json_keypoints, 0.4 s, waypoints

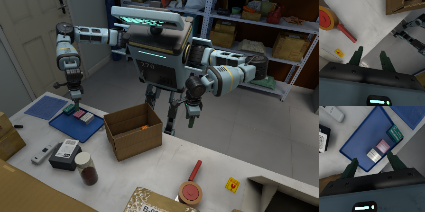R 495 -330 942, 4 -21 -98, -62 -77 14, 84. L 422 324 1012, 0 0 -100, -87 -49 0, 50. Base. Camera 1121 451 1729, -69 -28 -67, -40 92 2
{"right": {"points": [489.9, -304.5, 1059.1, 527.1, -289.5, 934.6, 462.4, -370.1, 949.3]}, "left": {"points": [421.6, 324.8, 1131.8, 391.0, 307.3, 1011.8, 452.1, 341.7, 1011.7]}, "base": [0.0, 0.0, 0.000]}

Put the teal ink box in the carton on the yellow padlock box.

{"right": {"points": [484.6, -357.8, 1028.5, 537.6, -372.3, 909.0, 435.1, -403.5, 915.6]}, "left": {"points": [421.7, 324.6, 1131.3, 391.0, 307.2, 1011.4, 452.1, 341.6, 1011.2]}, "base": [-0.1, 0.2, 0.000]}
